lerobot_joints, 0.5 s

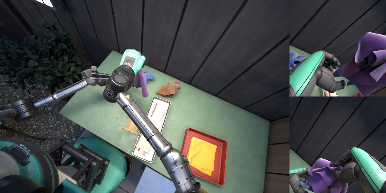R joints 102 61 -90 126 39 -60 69, 538 -123 1129, 46 9 -89, 87 18 46, 0, tips 16 37 124, 23 51 126, 5 52 127, -13 47 122, -28 49 109. L joints 31 11 -38 81 91 -20 23, 563 -119 973, -1 -100 -4, -100 1 0, 43, tips 14 -18 125, 21 -76 125, 4 -76 125, -13 -77 122, -27 -78 110. Torso joints 286. Base. Camera 238 -305 1560, 41 15 -90, 45 -89 5
{"right_j1.pos": 102.5, "right_j2.pos": 60.5, "right_j3.pos": -89.6, "right_j4.pos": 126.2, "right_j5.pos": 39.2, "right_j6.pos": -60.1, "right_j7.pos": 69.1, "right_grip.pos": 0, "right_thumb_x.pos": 15.6, "right_thumb_y.pos": 36.8, "right_thumb_z.pos": 124.4, "right_index_x.pos": 23.3, "right_index_y.pos": 50.6, "right_index_z.pos": 125.8, "right_middle_x.pos": 4.9, "right_middle_y.pos": 51.7, "right_middle_z.pos": 127.2, "right_ring_x.pos": -12.8, "right_ring_y.pos": 46.9, "right_ring_z.pos": 122.1, "right_little_x.pos": -27.6, "right_little_y.pos": 48.9, "right_little_z.pos": 109.4, "left_j1.pos": 31.2, "left_j2.pos": 10.7, "left_j3.pos": -38.4, "left_j4.pos": 81.1, "left_j5.pos": 90.9, "left_j6.pos": -19.8, "left_j7.pos": 22.9, "left_grip.pos": 45, "left_thumb_x.pos": 14.4, "left_thumb_y.pos": -17.8, "left_thumb_z.pos": 124.7, "left_index_x.pos": 20.9, "left_index_y.pos": -75.8, "left_index_z.pos": 125.2, "left_middle_x.pos": 3.8, "left_middle_y.pos": -75.7, "left_middle_z.pos": 125.2, "left_ring_x.pos": -12.7, "left_ring_y.pos": -76.9, "left_ring_z.pos": 121.8, "left_little_x.pos": -27.3, "left_little_y.pos": -78.4, "left_little_z.pos": 109.6, "t1.pos": 285.8, "forward.pos": 0.0, "left.pos": 0.0, "turn_left.pos": 0.0}

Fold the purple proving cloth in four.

{"right_j1.pos": 102.5, "right_j2.pos": 60.5, "right_j3.pos": -89.6, "right_j4.pos": 126.2, "right_j5.pos": 39.2, "right_j6.pos": -60.1, "right_j7.pos": 69.1, "right_grip.pos": 0, "right_thumb_x.pos": 17.8, "right_thumb_y.pos": 63.1, "right_thumb_z.pos": 113.0, "right_index_x.pos": 18.9, "right_index_y.pos": 33.6, "right_index_z.pos": 118.0, "right_middle_x.pos": 5.2, "right_middle_y.pos": 41.0, "right_middle_z.pos": 121.1, "right_ring_x.pos": -12.7, "right_ring_y.pos": 47.5, "right_ring_z.pos": 121.9, "right_little_x.pos": -27.7, "right_little_y.pos": 49.6, "right_little_z.pos": 109.4, "left_j1.pos": 31.2, "left_j2.pos": 10.7, "left_j3.pos": -38.4, "left_j4.pos": 81.2, "left_j5.pos": 90.8, "left_j6.pos": -19.8, "left_j7.pos": 23.0, "left_grip.pos": 28, "left_thumb_x.pos": 15.0, "left_thumb_y.pos": -26.8, "left_thumb_z.pos": 124.8, "left_index_x.pos": 20.8, "left_index_y.pos": -67.1, "left_index_z.pos": 125.2, "left_middle_x.pos": 3.8, "left_middle_y.pos": -67.0, "left_middle_z.pos": 125.2, "left_ring_x.pos": -12.7, "left_ring_y.pos": -67.1, "left_ring_z.pos": 121.8, "left_little_x.pos": -27.4, "left_little_y.pos": -73.2, "left_little_z.pos": 109.6, "t1.pos": 285.8, "forward.pos": 0.1, "left.pos": -0.1, "turn_left.pos": 0.0}
